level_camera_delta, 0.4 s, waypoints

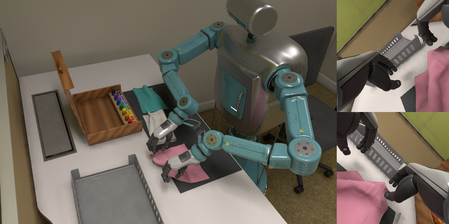R 7 893 804, -14 98 -12, -86 -18 -48, 26, tips 15 26 124, 21 68 125, 4 67 125. L 61 885 665, -18 98 -3, 92 18 36, 27, tips 14 -26 124, 22 -68 126, 4 -68 125. Base. Camera 955, 3 65 76, 100 -5 0

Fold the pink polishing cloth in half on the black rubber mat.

R498498500504501493499t500499500i500500500m500500500 L504500502503500492499t502499501i500500500m500501500 B500499500
